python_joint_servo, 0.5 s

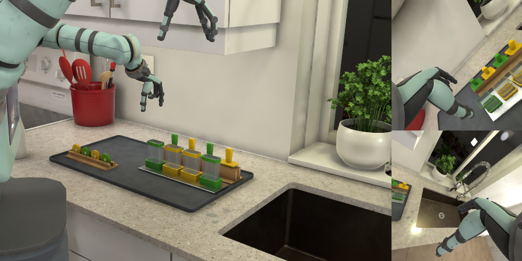R joints 137 44 -92 100 -106 93 -124, 406 14 462, 0 0 -100, 100 0 0, 81, tips 13 -10 103, 18 89 104, 3 90 105. L joints 22 96 -25 119 81 -87 105, 416 460 209, 1 1 -100, -78 -63 -1, 45, tips 13 0 105, 13 -78 106, 5 -36 63. Torso joints 382. Base. Camera 174 -921 563, 25 92 -29, 97 -26 2
right.servo_j([2.399, 0.777, -1.602, 1.749, -1.854, 1.619, -2.170])
right.gripper.move(0.081)
right.move_thumb(0.013, -0.010, 0.103)
right.move_index(0.018, 0.089, 0.104)
right.move_middle(0.003, 0.090, 0.105)
left.servo_j([0.385, 1.671, -0.434, 2.079, 1.418, -1.520, 1.838])
left.gripper.move(0.045)
left.move_thumb(0.013, 0.000, 0.105)
left.move_index(0.013, -0.078, 0.106)
left.move_middle(0.005, -0.036, 0.063)
torso.move(0.382)
base.move(0.000, 0.000, 0.000)

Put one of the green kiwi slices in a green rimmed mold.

right.servo_j([2.398, 0.777, -1.602, 1.747, -1.854, 1.618, -2.171])
left.servo_j([0.016, 1.918, -0.471, 2.200, 1.061, -1.072, 2.004])
left.gripper.move(0.015)
left.move_thumb(0.013, -0.021, 0.105)
left.move_index(0.013, -0.058, 0.106)
